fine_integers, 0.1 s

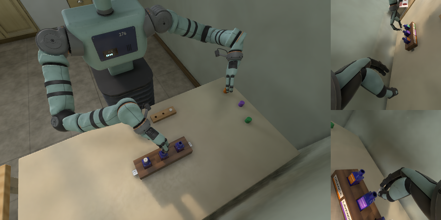R 559 -7 134, 24 11 -97, 88 39 26, 8, tips 12 30 104, 20 50 106, 5 51 105. L 469 382 202, 39 3 -92, -65 72 -25, 45, tips 13 -10 105, 20 -68 106, 5 -68 105. Base. Camera 750 -101 724, -48 26 -83, 46 89 1
55925,-747,13395,16304,24975,3344,832,1204,2953,10443,1971,5033,10562,490,5058,10487,46878,38198,20210,-10441,25471,-1711,4501,1262,-1033,10455,1962,-6778,10551,526,-6811,10536,0,0,0

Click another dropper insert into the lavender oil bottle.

56139,-886,12870,16345,24954,3279,0,1328,4142,10048,1843,4322,10337,481,4561,10288,46843,38191,20232,-10436,25469,-1709,4471,1271,-959,10455,1962,-6855,10548,522,-6764,10533,-4,0,-1
